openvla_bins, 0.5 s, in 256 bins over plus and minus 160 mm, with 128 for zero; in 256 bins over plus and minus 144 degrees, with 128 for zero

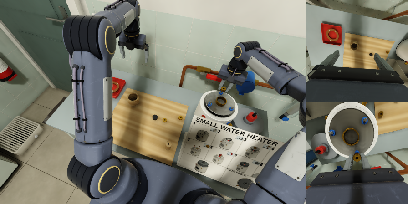R 356 -69 760, 0 56 83, -88 -40 27, 24. L -90 -221 754, 0 57 82, 96 22 -15, 110. Base. Head 20 56. Camera 810, 0 -56 -83

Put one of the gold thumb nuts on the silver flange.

128 134 137 128 128 128 24 128 128 128 128 128 128 255 128 128 128 128 128
